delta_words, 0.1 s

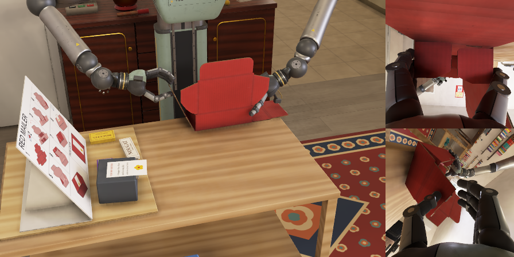R -104 802 1646, 96 22 14, 6 -72 69, 33, tips 0 -27 145, 23 23 147, 0 24 147, -23 24 147. L 162 887 1676, -85 48 -20, 24 1 -97, 126, tips 0 92 134, 23 -73 146, 0 -72 146, -23 -75 146. Base. Camera 934, -1 51 86, 100 2 0

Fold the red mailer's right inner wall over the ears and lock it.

R right 26 up 9 away 8 tipaway 2 ccw 2 tipright 4 close 16t500512496i500493498m500493498r500494498 L right 0 tipaway 0t500498501i500501501m500503501r500500500 B500500500
